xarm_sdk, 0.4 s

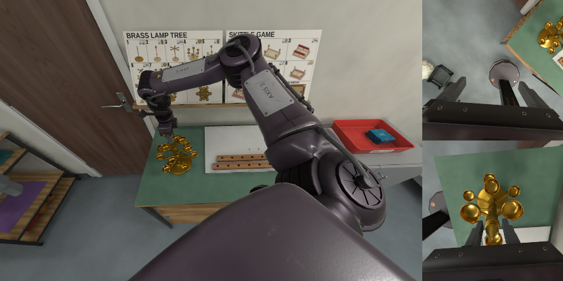R 581 -177 243, 0 0 -100, 82 -58 0, 39. L 416 233 502, 0 0 -100, 0 -100 0, 110. Base. Head -39 50. Camera 117 -48 755, 50 -40 -77, -62 -78 0
right.set_servo_cartesian([581.3, -176.8, 243.1, -179.9, 0.0, 54.8])
right.set_gripper_position(298)
left.set_servo_cartesian([415.8, 232.5, 502.2, -179.9, 0.1, 0.0])
left.set_gripper_position(850)
base.move(0.0, 0.0, 0.0)
head.move(-38.6, 50.0)

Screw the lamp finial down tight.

right.set_servo_cartesian([580.8, -176.5, 244.2, -179.9, 0.0, 105.3])
left.set_servo_cartesian([415.5, 232.8, 502.0, -179.9, 0.1, 0.0])
